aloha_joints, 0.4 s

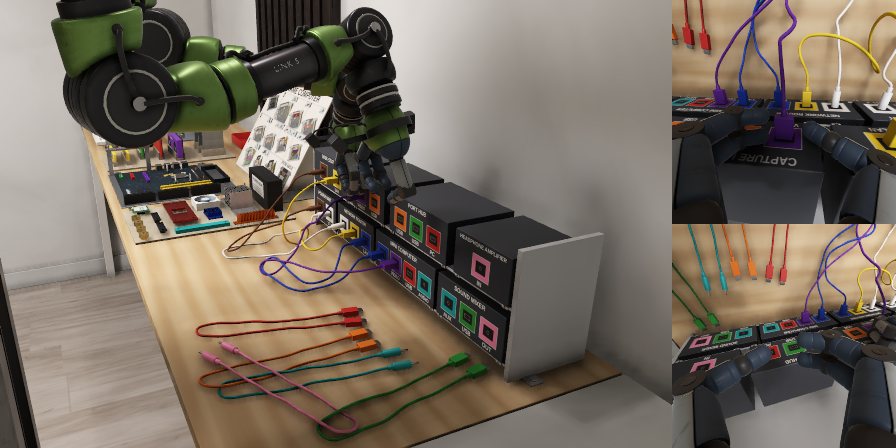R joints -13 1 103 -28 -99 -79, 501 -155 1007, 18 23 -96, -2 97 23, 24, tips 0 -21 129, 12 21 130, -12 20 130. L joints -21 19 67 -32 -93 -75, 558 83 933, 2 -14 -99, 11 98 -13, 33, tips 0 27 130, 12 -23 130, -12 -22 130. Torso joints 827. Base. Camera 56 -936 1305, 39 85 -36, 91 -42 0
[-0.364, 0.330, 1.169, -0.554, -1.616, -1.301, 0.26, 0.000, 0.027, 0.130, 0.012, -0.023, 0.130, -0.012, -0.022, 0.130, -0.220, 0.013, 1.794, -0.497, -1.723, -1.386, 0.19, 0.000, -0.021, 0.129, 0.012, 0.021, 0.130, -0.012, 0.020, 0.130, 0.827, 0.000, 0.000, 0.000]

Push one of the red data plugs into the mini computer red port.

[-0.318, 0.081, 1.692, -0.516, -1.722, -1.317, 0.22, 0.000, 0.023, 0.129, 0.012, -0.022, 0.130, -0.012, -0.022, 0.130, -0.385, 0.099, 1.508, -0.565, -1.880, -0.988, 0.21, 0.000, -0.022, 0.130, 0.012, 0.021, 0.131, -0.012, 0.021, 0.131, 0.827, 0.000, 0.000, 0.000]
